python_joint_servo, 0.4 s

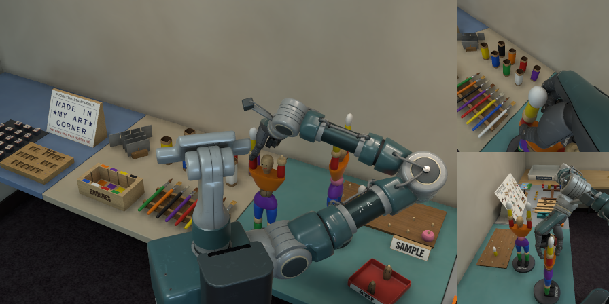R joints 3 106 27 131 91 -71 86, 433 -238 335, 18 37 -91, 89 -46 -1, 22, tips 15 22 124, 15 73 126, 6 44 73, -10 40 64, -21 39 59. Torso joints 574. Base. Camera -730 219 1187, 78 -26 -57, -32 -95 -1
arm.servo_j([0.046, 1.858, 0.479, 2.281, 1.590, -1.235, 1.500])
arm.gripper.move(0.022)
arm.move_thumb(0.015, 0.022, 0.124)
arm.move_index(0.015, 0.073, 0.126)
arm.move_middle(0.006, 0.044, 0.073)
arm.move_ring(-0.010, 0.040, 0.064)
arm.move_little(-0.021, 0.039, 0.059)
torso.move(0.574)
base.move(0.000, 0.000, 0.000)

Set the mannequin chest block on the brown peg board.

arm.servo_j([0.063, 1.852, 0.482, 2.272, 1.605, -1.252, 1.484])
arm.move_index(0.015, 0.072, 0.126)
arm.move_middle(0.006, 0.044, 0.074)
arm.move_ring(-0.010, 0.040, 0.066)
arm.move_little(-0.021, 0.039, 0.060)
